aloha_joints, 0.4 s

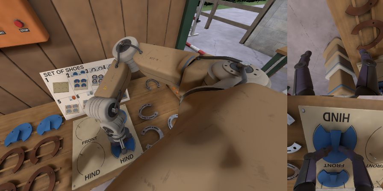R joints 87 8 -114 119 -69 -17 137, 252 -115 38, 2 2 -100, 47 88 3, 10, tips 0 -14 144, 0 13 146. L joints 105 47 -123 124 -66 -4 -67, 307 311 97, 0 0 -100, 64 -77 0, 126, tips 0 75 146, 0 -74 147. Torso joints 535. Base. Head -51 50. Camera 67 -59 600, 40 -51 -76, -78 -62 0
[1.835, 0.824, -2.145, 2.168, -1.156, -0.073, -1.165, 1.00, 0.000, 0.075, 0.146, 0.000, -0.074, 0.147, 1.516, 0.143, -1.997, 2.075, -1.196, -0.294, 2.383, 0.08, 0.000, -0.014, 0.144, 0.000, 0.013, 0.146, 0.535, 0.000, 0.000, 0.000, -0.897, 0.867]

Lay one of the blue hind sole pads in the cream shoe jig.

[1.835, 0.824, -2.145, 2.168, -1.156, -0.073, -1.165, 1.00, 0.000, 0.075, 0.146, 0.000, -0.074, 0.147, 1.516, 0.143, -1.996, 2.076, -1.197, -0.293, 2.384, 0.14, 0.000, -0.018, 0.145, 0.000, 0.017, 0.146, 0.535, 0.000, 0.000, 0.000, -0.897, 0.867]
